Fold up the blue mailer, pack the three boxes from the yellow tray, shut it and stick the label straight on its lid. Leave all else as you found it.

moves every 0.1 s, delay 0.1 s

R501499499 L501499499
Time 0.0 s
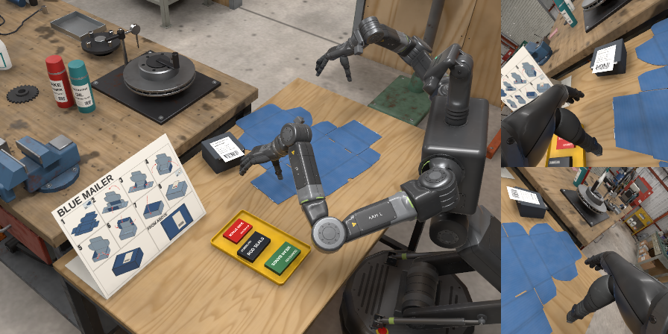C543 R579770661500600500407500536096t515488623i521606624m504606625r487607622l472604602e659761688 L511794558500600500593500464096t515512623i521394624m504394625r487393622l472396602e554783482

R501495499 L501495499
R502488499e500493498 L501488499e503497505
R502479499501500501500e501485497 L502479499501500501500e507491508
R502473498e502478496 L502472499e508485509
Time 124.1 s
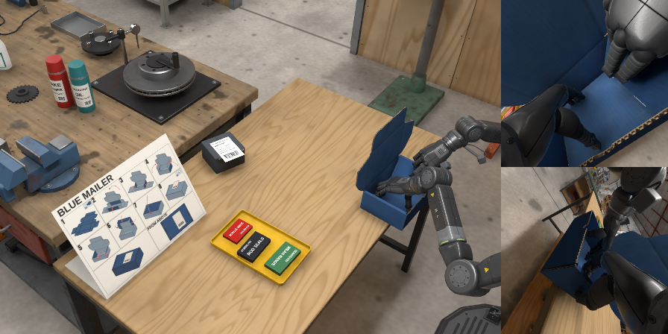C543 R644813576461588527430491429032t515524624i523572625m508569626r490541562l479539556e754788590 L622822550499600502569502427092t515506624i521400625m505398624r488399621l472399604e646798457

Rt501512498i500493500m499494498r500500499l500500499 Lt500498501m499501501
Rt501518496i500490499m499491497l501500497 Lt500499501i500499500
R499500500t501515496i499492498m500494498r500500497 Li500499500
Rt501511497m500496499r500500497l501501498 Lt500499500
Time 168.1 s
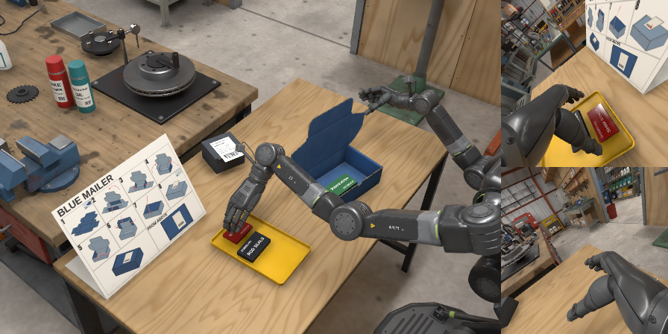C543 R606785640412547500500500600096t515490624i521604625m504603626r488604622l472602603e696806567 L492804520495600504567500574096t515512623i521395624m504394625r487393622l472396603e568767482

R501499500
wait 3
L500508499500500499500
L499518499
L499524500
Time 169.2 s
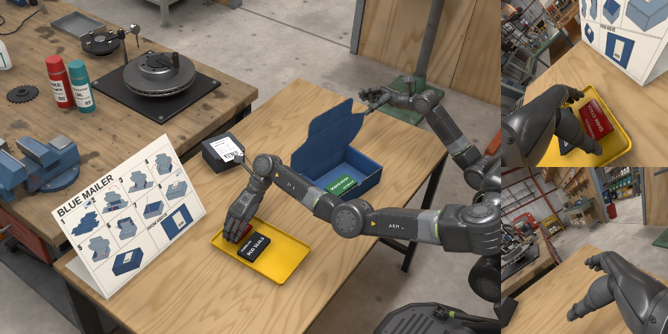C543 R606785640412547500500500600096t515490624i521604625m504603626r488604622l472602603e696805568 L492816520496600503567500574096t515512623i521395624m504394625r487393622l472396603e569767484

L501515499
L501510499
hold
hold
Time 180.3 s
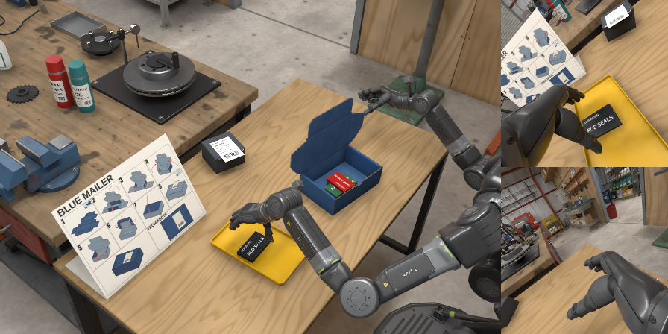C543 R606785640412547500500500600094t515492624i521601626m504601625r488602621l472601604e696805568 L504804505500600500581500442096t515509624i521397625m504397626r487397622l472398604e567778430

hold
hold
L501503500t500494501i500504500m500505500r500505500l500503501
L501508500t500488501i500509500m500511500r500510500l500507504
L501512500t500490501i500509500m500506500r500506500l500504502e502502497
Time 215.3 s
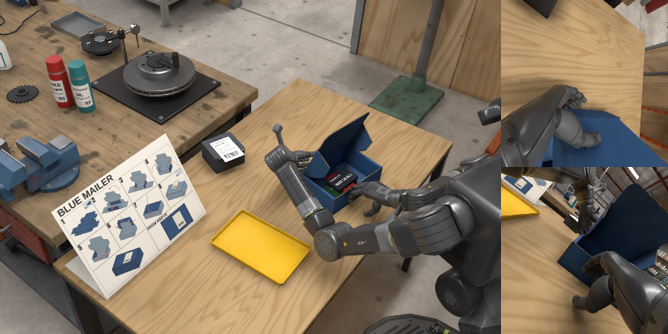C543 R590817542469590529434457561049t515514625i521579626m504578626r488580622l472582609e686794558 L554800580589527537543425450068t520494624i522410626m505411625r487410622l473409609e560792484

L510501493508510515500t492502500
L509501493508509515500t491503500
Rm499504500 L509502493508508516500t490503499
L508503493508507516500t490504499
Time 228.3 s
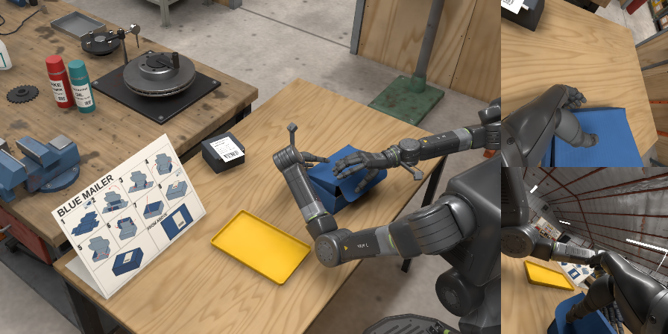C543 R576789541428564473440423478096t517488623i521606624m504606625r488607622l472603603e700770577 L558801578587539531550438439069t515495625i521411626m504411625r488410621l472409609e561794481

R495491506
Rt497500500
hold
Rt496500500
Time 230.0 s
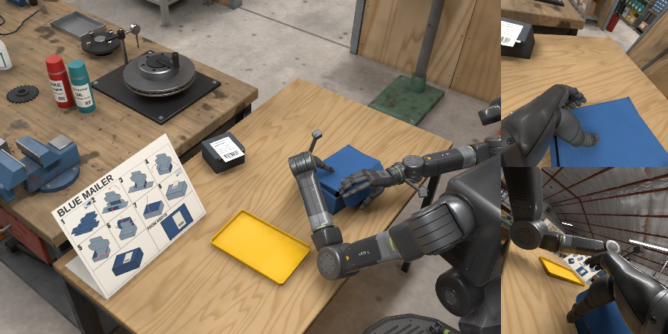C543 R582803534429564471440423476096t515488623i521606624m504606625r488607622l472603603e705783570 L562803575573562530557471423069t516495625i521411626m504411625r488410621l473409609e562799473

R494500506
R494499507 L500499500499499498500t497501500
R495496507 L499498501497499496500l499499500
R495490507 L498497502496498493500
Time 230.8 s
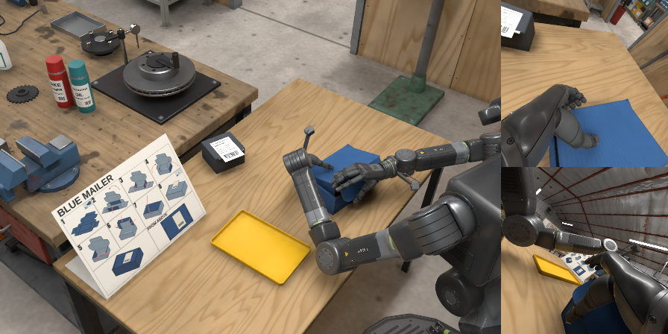C543 R577800539429564471440423476096t517487623i521606624m504606625r488607622l472603603e700780572 L560802576579555528555459427071t515497624i521411626m504411625r488410621l472408608e561797476

R496488505500502501500t496502500 L499497501497498495500t497498500
R496489505 L499498501497498495500t497498500
R496489506500502500500 L499499501497498495500t497498500l501501500
R495489506501502500500 L499499502498498495500l501501501
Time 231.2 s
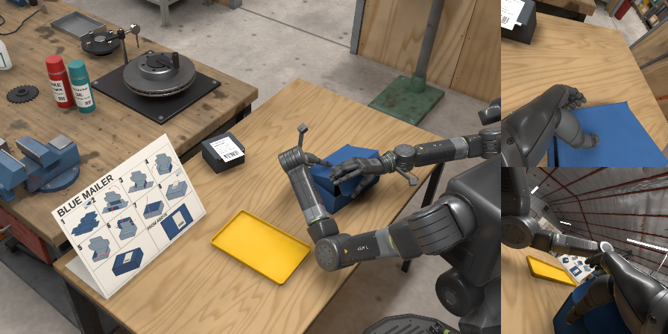C543 R575796542428564473440423478096t516486622i521606624m504606625r488607622l472603603e699777574 L560801577583549528553451431071t515497624i521411626m504411625r488410621l472409608e560796478

R494489507501503500500t496501500 L499499502498498495500t497497500
R493489509500505500500t495500499 L499499501497497495500t496497500
R492491511500506500500t495498499 L499500500498497497500t496496500
R492496511501506500500t495499499 L500500500499499499500l499500500
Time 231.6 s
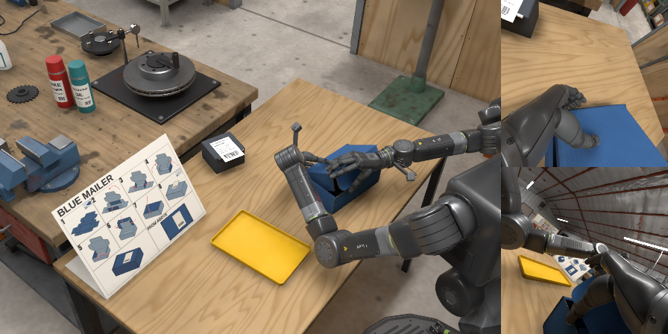C543 R572792545427564477439423481096t516485621i521606624m504606625r488607622l472603603e698774576 L559801578585543529551443435072t516498624i521411626m504411625r488410621l473409609e560795480

R495499509501504500500 Lt495495500
R498499505 L502501499
Lt494496500l499499500
Rt495502500 Lt493496500l500499500
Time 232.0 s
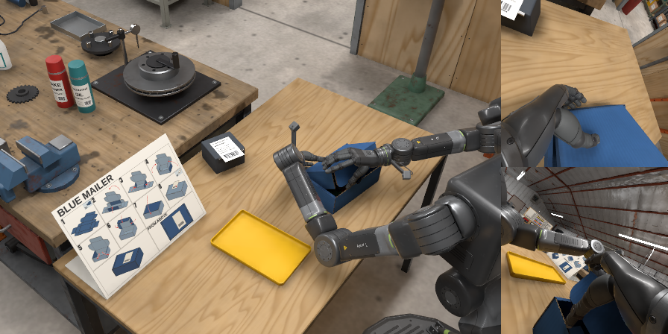C543 R570791548426564481437424485096t515483620i521606624m504606625r488607622l472603603e696773576 L558800578586542529550442436070t517496624i521411626m504411625r488410621l473409609e560794481

Ll500501500
Rt494503500 Ll500501500
R500498503501499501500t493503500 L502501498501499501500t492496500
R499497504501498501500t494503500 L503502498501498502500
R499496503501498500500t494502500 L504503497502500505500
R501494501501497500500t493502501 L506503496503503508500t491497499
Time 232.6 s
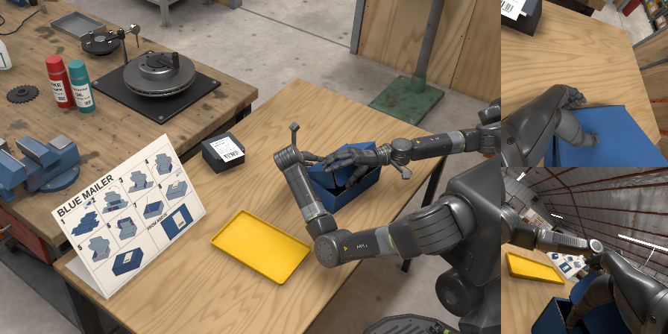C543 R570791549426564480438423484096t514482619i521606624m504606625r488607622l472603603e696774576 L558800578585542530551442436069t517495625i521411626m504411625r488410621l472409608e560795480

R502494499501496500500t494503501 L507504496504504510500t490497499
R503495498501495500500 L507505496505504511500t489498499
R504497496501494500500 L506504496507504512500l500498499
R506498494501493500500 L506504495507504513500
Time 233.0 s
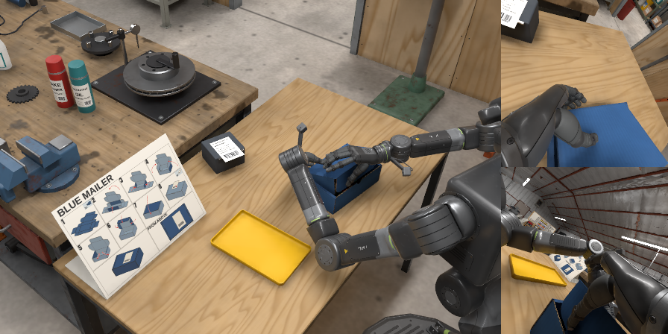C543 R570790548427564477439423481096t513481619i521606624m504606625r488607622l472603603e696772577 L560801577581550529554451432068t515494624i521411626m504411625r488410621l472408608e561796478

R510494491501494500500 L505504495507504513500t492500499l500501501
R513490490500496500500t496503501 L504504497507503513500t493502499l500501501
R517488491 L503504498508503512500t495502499l500502501
R519487495500500500500t504503503 L502503499508502512500t498502500
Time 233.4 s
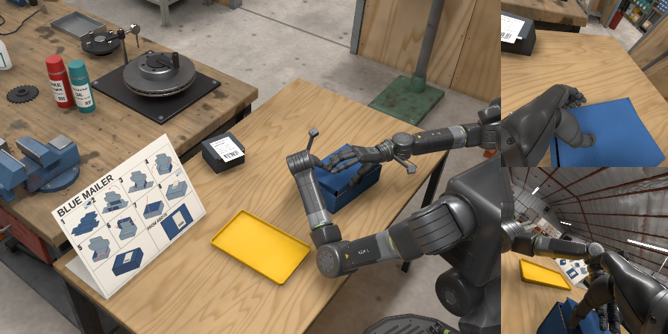C543 R574787545429564472440423477096t510484620i521606624m504606625r488607622l472603603e698770578 L561803576573561531558468425068t510494624i521411626m504411625r488410621l472407608e562799474

R523485500500503500500t505503503 L501504500508502512500t499502500
R527482504500505500500t505502502 L501503501507501511500t500501500
R531479507500506500500 L501502500505501507500t501500500
R531478507500506500500 Lt500498500
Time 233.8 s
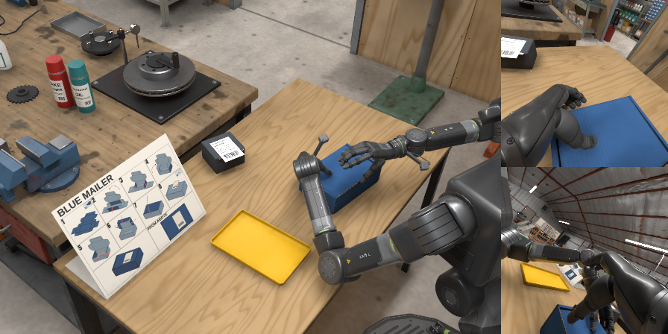C543 R583781545428564475439423479096t514487623i521606624m504606625r488607622l472603603e707764580 L560805576564568536559486421072t512498624i521411626m504411625r488410621l472409608e563801470

R521486505500504500500
Lt499497500
R501499500
Lt499496501
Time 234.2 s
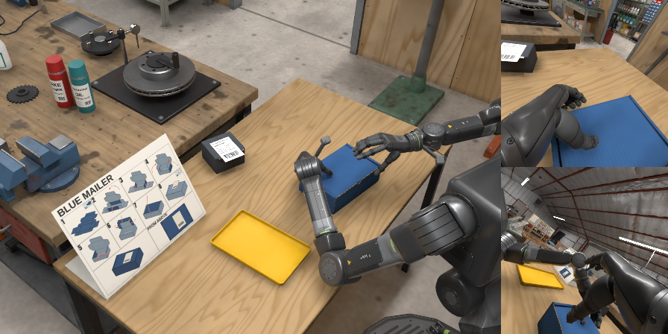C543 R592776547426564479438423483096t515487623i521606624m504606625r488607622l472603603e716759580 L561805576563569536559488420072t514498624i521411626m504411625r488410621l472409608e563801469

hold
L502502500t498495501
Lt498495500
Lt498494500
R500500501
Lt497494500
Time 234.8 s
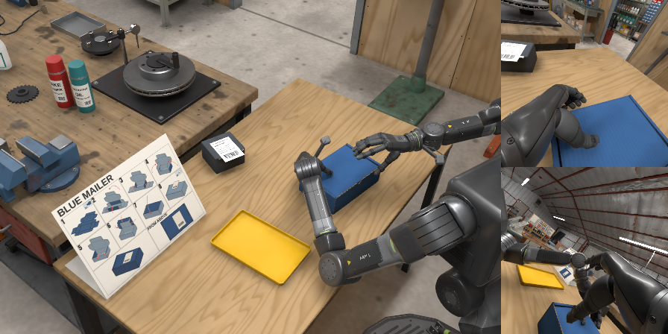C543 R591776547426564479438423482096t515487623i521606624m504606625r488607622l472603603e716758580 L561805576563569536559488420071t516497624i521411626m504411625r488410621l472409608e563801469

Lt497494500
hold
Lt497493500
R500500506501499497500t500510501i500495501m500495500r500494500l500495503 L499495501500499500500t499492500i500504500m500506500r500506500l500507501
R500501519504498492500t500516501i500489501m500489500r500489500l500491505 L495484503498499498500t499488500i500510500m500511500r500511500l500512501
R500502530506498488500t500514501i500487501m500488500r500489500l500490505 L490473502498499497500t500488500i500511500m500512500r500512500l500512500
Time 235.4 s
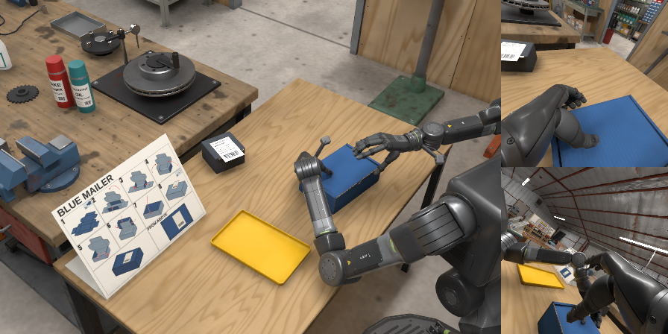C543 R591776548428566479437424482096t515490624i521604625m504605625r488605622l473602604e716757581 L561805576563569536559488420067t515494624i521412626m504412625r488412622l473411609e562801469

R500502533506498486500t500506500i500490500m500489500r500490500l500496502 L486469497498499497500t500489500i500511500m500512500r500512500l500510500
R500502533506498485500t500503500i500496500m500495500r500496500l500497501 L483471492500499499500t500490500i500511500m500510500r500506500l500504500
R500502532506498485500t500503500i500501500m500501500r500496500 L481473489501499503500t500497500i500506500m500505500r500505500l500504500
R500503532506498485500t500501500i500499500m500499500e482462500 L478478489503498509500t500497500i500504500m500503500r500504500l500503500
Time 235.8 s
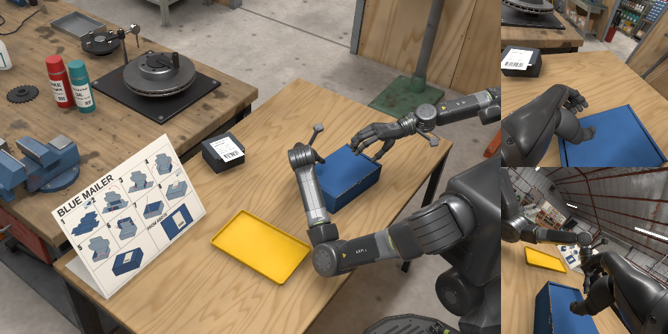C543 R592778562442579482425439474072t515503624i521590626m504591625r488592622l472593608e712737585 L555793576565568535560484422037t515480624i521427626m504428625r488427622l473425610e557796473

R500503532506497485500m500498500e481470499 L472480492506497515500t500499500i500503500m500501500
R500503533506497485500e477473498 L469485495508496520500t501492499i500506499m500502500
R500503533506498485500l500499500 L467488498510495523500t500499500i500501500m501500500
R499501532506498486500 L467490499510494525500t500500501i500498500m500500501
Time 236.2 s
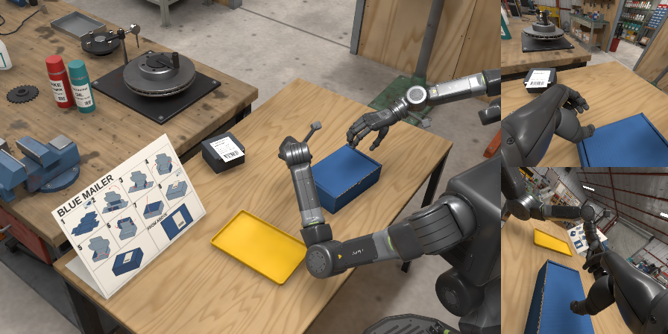C543 R593781576461591487415459467070t515505624i521589625m504590625r488590622l472592608e704724584 L543786573549576543564502424029t515476624i521433625m504431625r488430622l473428610e552794470

R499503531507498486500l500499501 L468492499510494526500t500502500m500499500
R499504532507498486500 L468493500511494526500
R500504532506498485500 L468494500511494526500
R500504532506497485500l500501500 L467496500510494526500
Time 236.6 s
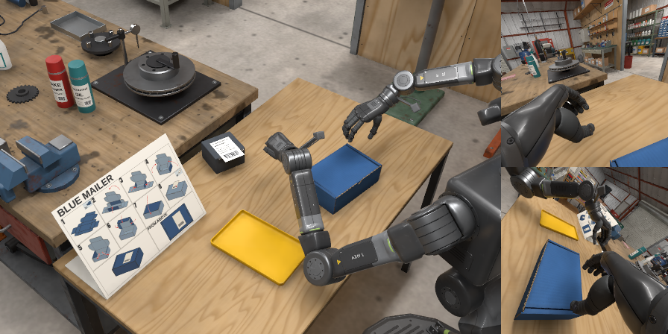C543 R593782590481598494410480461070t515505624i521589625m504590625r488590622l472591609e693716583 L528783574516580558563537432030t515476624i521431625m504430625r488430622l473428610e551795464

R499504532506497486500 L467497500510494526500
R499504532506498486500 L467498500511494525500
R499504532506498486500 L467499500511494525500
R500503525505498489500e467518491 L467500500511494526500
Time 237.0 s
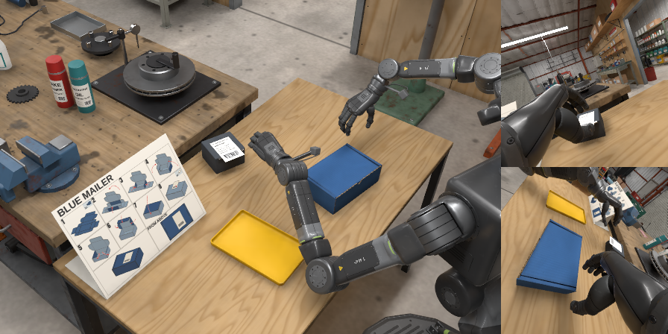C543 R593785604502600501410502457070t515505624i521589625m504590625r488590622l472591609e678717580 L512781575482570569549567445030t515476624i521431625m504430625r488430622l473428610e553797460

R501501511503499494500 L467500501511494526500
L476500501508496520500
R502498500 L490499500504498510500
hold
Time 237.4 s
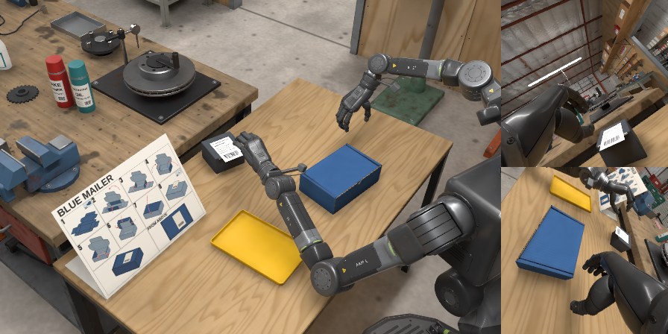C543 R593786611513599506411514456070t515505624i521589625m504590625r488590622l472591609e669721578 L497781576456549576526587458030t515476624i521431625m504430625r488430622l473428610e557800461

hold
hold
L497516505
L494533511
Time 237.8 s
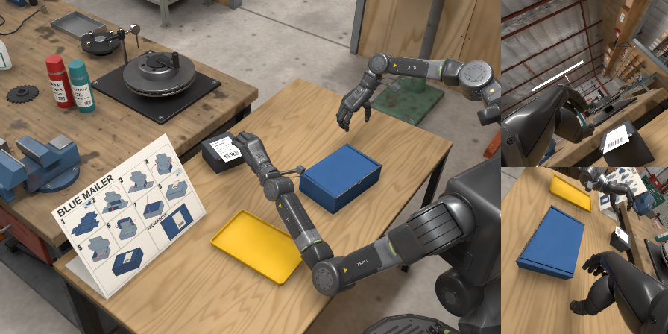C543 R594785611513599506411514456070t515505624i521589625m504590625r488590622l472591609e669721578 L497781575455547576524588460030t515476624i521431625m504430625r488430622l473428610e557800462

L493542514
L493538513
L494532513500499500500
L494525512
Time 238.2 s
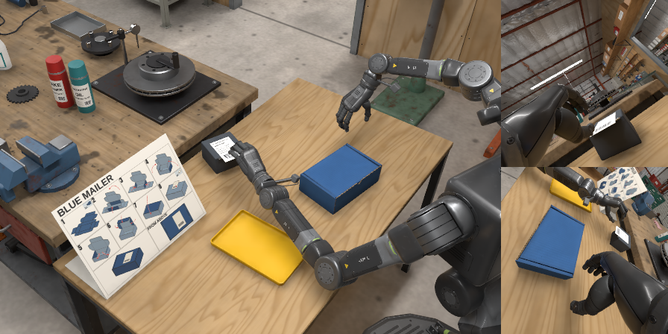C543 R593786611513599506411514456070t515505624i521589625m504590625r488590622l472591609e669721578 L494797581455547576524588460030t515476624i521431625m504430625r488430622l473428610e560801467

L493515514
L491508515
L491503516
L492501514
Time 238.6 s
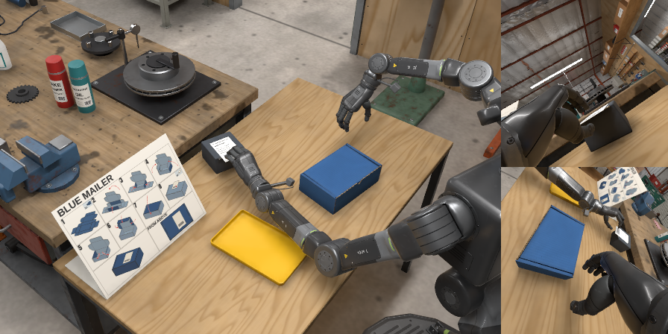C543 R594785611513599506411514456070t515505624i521589625m504590625r488590622l472591609e669721578 L490805587454547576524588460030t515476624i521431625m504430625r488430622l473428610e560797476

L496499508
hold
hold
L501498499
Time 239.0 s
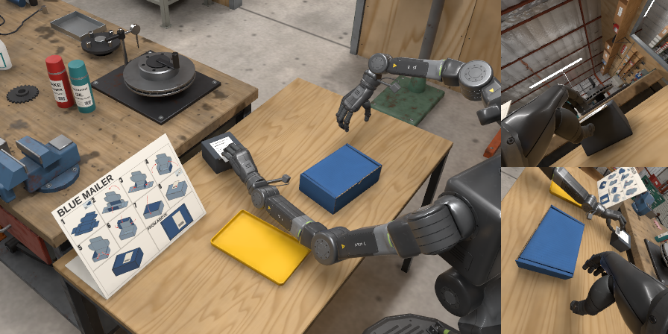C543 R594786611513599506411514456070t515505624i521589625m504590625r488590622l472591609e670721578 L488806591454547576524588460030t515476624i521431625m504430625r488430622l473428610e559793481

hold
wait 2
R502499498 L501498500
hold
hold
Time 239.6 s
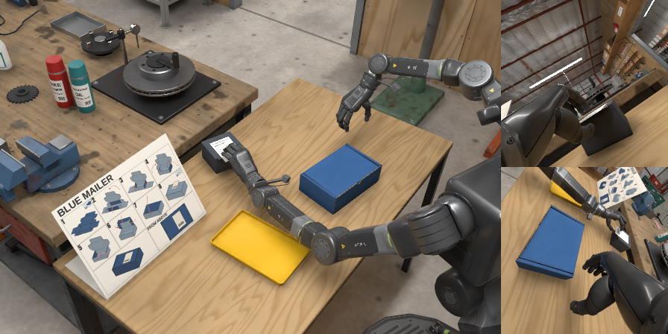C543 R594786611513599506411514456070t515505624i521589625m504590625r488590622l472591609e670721578 L488806591454547575524588460030t515476624i521431625m504430625r488430622l473428610e558793482

hold
Lt500496500i500505500m500505500r500505500l500505500
L501498500
Lt500496500i500506500m500505500r500505500l500505500
Lt500497500i500506500m500505500r500505500l500506500
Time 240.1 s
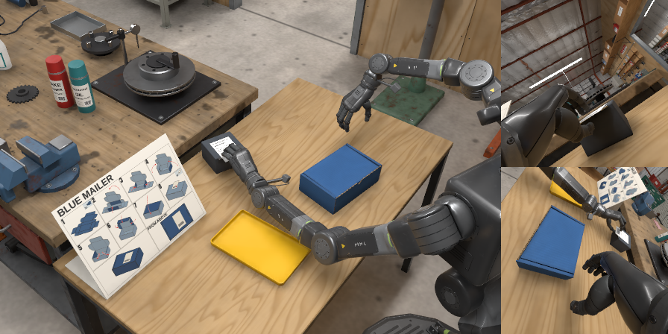C543 R594786611513599506411514456070t515505624i521589625m504590625r488590622l472591609e670721578 L488805591454547575524588460024t515473624i521434626m504434625r488434622l473432610e558793482

Lt500497500i500506500m500505500r500505500l500506500
Lt500497500i500506500m500505500r500505500l500506500
Lt500497500i500506500m500505500r500505500l500506500
Lt499496500i500506500m500505500r500505500l500506500
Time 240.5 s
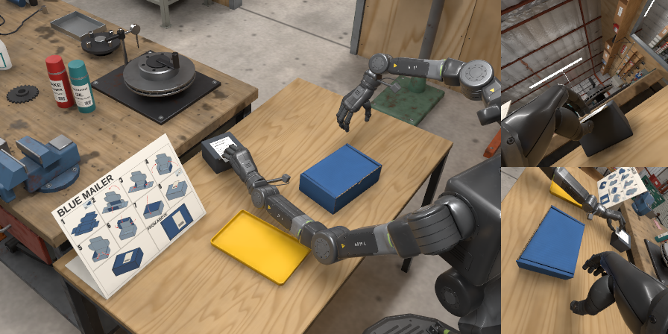C543 R594786611513599506411514456070t515505624i521589625m504590625r488590622l472591609e670721578 L488805591454547576524588460014t516469624i521442626m504440625r488440622l473439610e558793482

Lt499496500i500506499m500505500r500505500l500506500
Lt500496500m500505500r500505500
Lt500496500m500505500r500504500
Lt500495500i500501500
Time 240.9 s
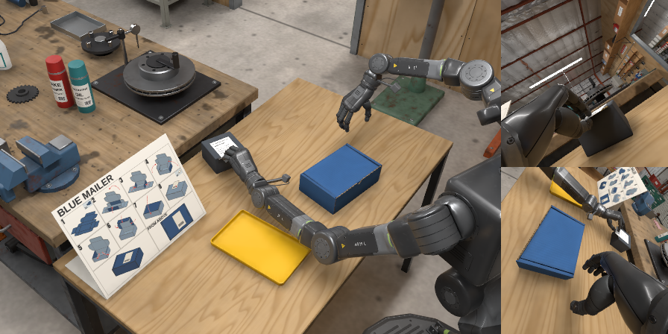C543 R594786611513599506411514456070t515505624i521589625m504590625r488590622l472591609e670721578 L488805591454547576524588460003t515465624i521448625m504446625r488447622l473446610e558793482

Lt500495500m500501500
L501499500t501496499i500502499m500502499r500504500l500505500
Lt501491497i500506498m500504498
Lt502486495i499508497m500506497r500502499
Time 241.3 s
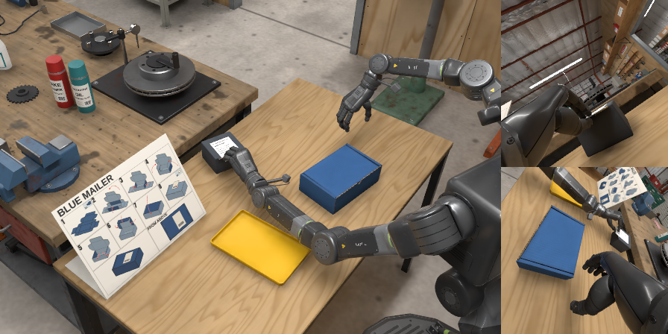C543 R594785611513599506411514456070t515505624i521589625m504590625r488590622l472591609e670721578 L488805591454547576524588460001t515463625i521448626m504448626r488449622l472448610e558793482

Lt502486495i499508497r500503498
Lt502486495i499508497m501506497
hold
hold
L501493499
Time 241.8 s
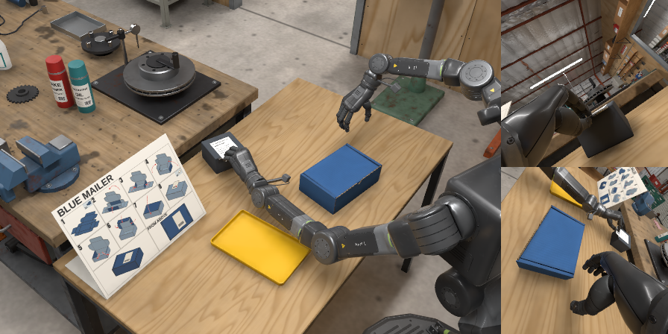C543 R594786611513599506411514456070t515505624i521589625m504590625r488590622l472591609e670721578 L488805591454547576524588460000t515462624i521449625m504449625r487451622l473451610e558793482

L501486499r501503499
L502481499
L502479499
L502477498
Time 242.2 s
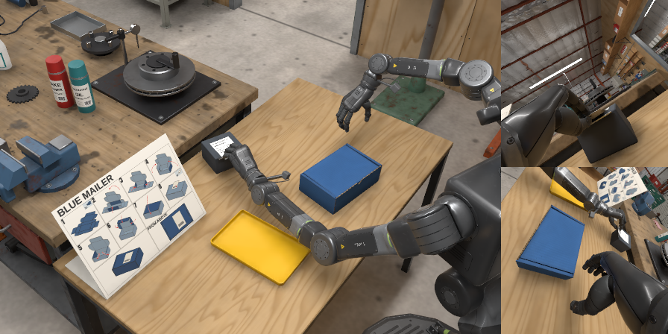C543 R594786611513599506411514456070t515505624i521589625m504590625r488590622l472591609e670721578 L488801591454547575524588460000t515461624i521450625m505450625r488453621l473451610e558793481

L501475499
L501473500
L501470500
L501468499
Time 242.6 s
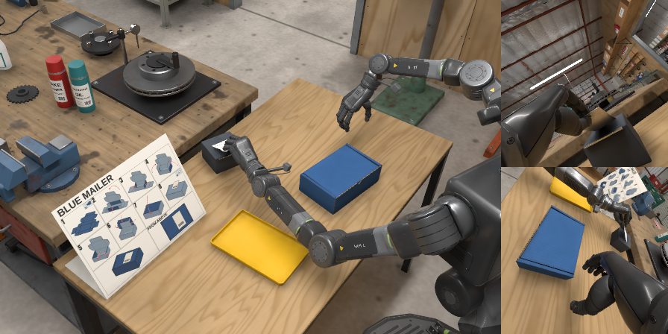C543 R594785611513599506411514456070t515505624i521589625m504590625r488590622l472591609e670721578 L488791591454547575524588460000t515460624i521450625m505450625r488454621l473451610e556793479

L505470499
L523479497500500501500
L542490493499499502500
L552496491
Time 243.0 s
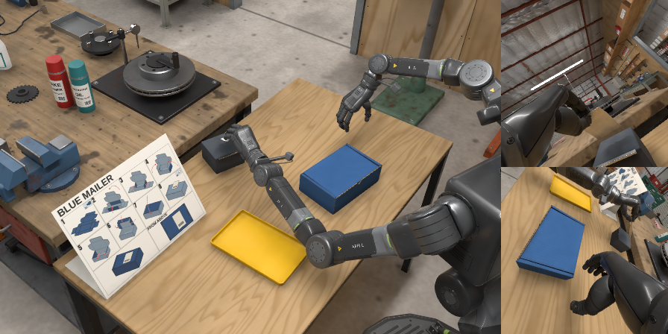C543 R594786611513599506411514456070t515505624i521589625m504590625r488590622l472591609e670721578 L491781591454547575524588460000t515460624i521450625m505450625r488454621l473451610e556793477

L553496491500498501500t501489496i499509496m500504498
L552496491499498501500
L552497491499498502500
L550497491499498502500
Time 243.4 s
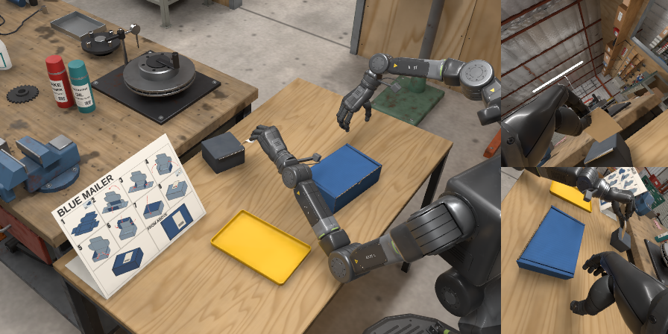C543 R594785611513599506411514456070t515505624i521589625m504590625r488590622l472591609e670721578 L512779587452547574524588459000t515460624i520450625m504450625r488454621l473451610e573805475

L550498492
L549498492499499501500e542510496
L548499492499499501500e534508492
L547499492499499502500e527507488
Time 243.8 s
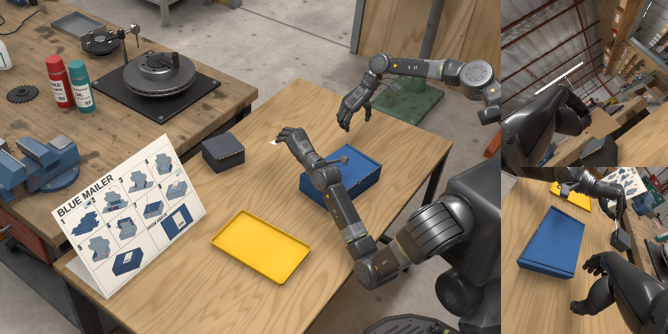C543 R594786611513599506411514456070t515505624i521589625m504590625r488590622l472591609e670721578 L533779583449547572523588458000t515460624i520450625m504450625r488454621l473451610e592812474

L546501492e523507487
L545501493500499501500e522505488
L544501493500498501500e521504488
L543501493499498501500e519503489
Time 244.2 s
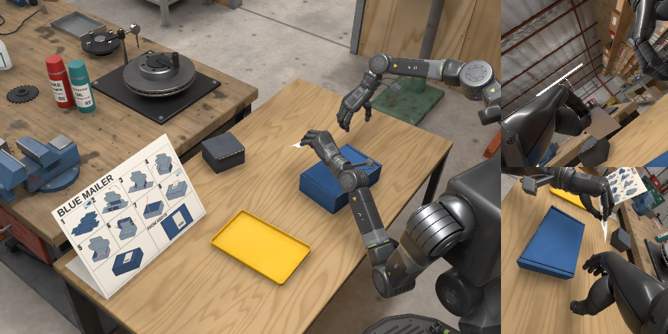C543 R594786611513599506411514456070t515505624i521589625m504590625r488590622l472591609e670721578 L552779579447547571522588458000t515460624i520450625m504450625r488454621l473451610e603814468

L542501492499499501500e516503488
R500499499 L543501492499499501500e513502488
L543501492499499501500e509502489
L543501493499499501500e505502491
